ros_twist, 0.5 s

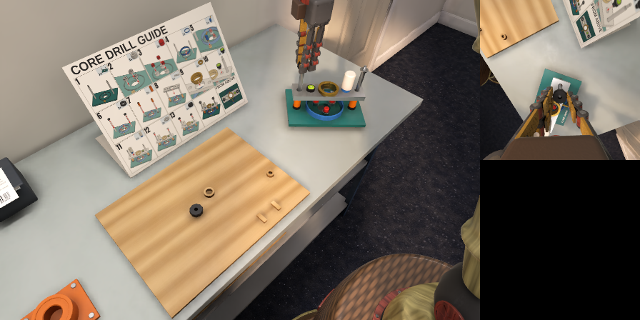R 598 -336 180, 0 0 -100, 92 -39 0, 30. Camera 170 294 700, 46 -42 -78, -69 -72 -1

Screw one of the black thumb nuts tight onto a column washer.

twist: {linear: {x: 0.000, y: -0.001, z: 0.000}, angular: {x: 0.00, y: 0.00, z: -2.08}}
gripper: {position: 0.020}
